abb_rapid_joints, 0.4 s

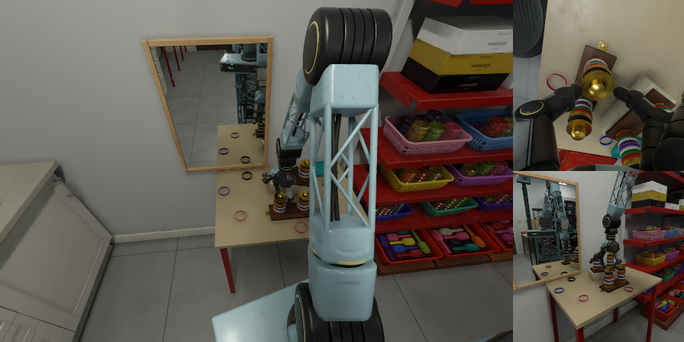R joints 19 34 4 122 -3 22 -18, 593 -154 155, 4 0 -100, 100 7 4, 48, tips 0 -37 176, 30 124 157, 0 34 178, -30 124 157. Torso joints 542. Base. Camera 17 176 956, 66 -24 -71, -34 -94 0
MoveAbsJ [19.5,33.7,3.5,121.9,-3.4,22.0,-17.5], vmax, fine, tool0;
g_MoveTo 48.3;
Set_thumb [0.0,-37.2,176.0];
Set_index [30.3,124.4,156.9];
Set_middle [0.0,34.4,177.8];
Set_ring [-30.3,124.4,156.8];
Set_torso [541.9];
Set_base [0.0,0.0,0.0];

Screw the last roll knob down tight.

MoveAbsJ [33.7,36.0,19.4,120.1,-19.1,26.5,-56.5], vmax, fine, tool0;
g_MoveTo 48.7;
Set_thumb [0.0,-38.0,175.9];
Set_index [30.3,124.0,157.3];
Set_middle [0.0,34.5,177.8];
Set_ring [-30.3,124.1,157.2];
